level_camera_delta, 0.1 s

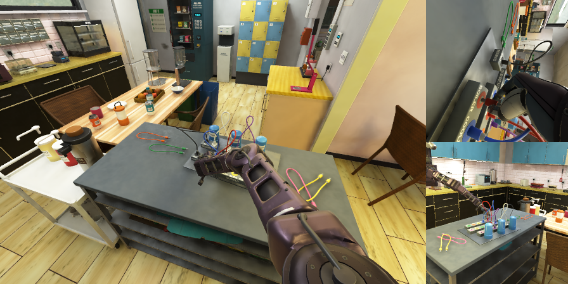R 9 617 615, 63 65 43, -59 4 81, 2, tips 13 30 104, 13 50 105, 6 38 52, -8 37 47, -18 35 42. Base. Head -37 38. Camera 685, 0 62 79, 100 0 0

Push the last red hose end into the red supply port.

R503506501499500501498t505529485i506470483m500500500r500500500l500500500 B500500500 E499500
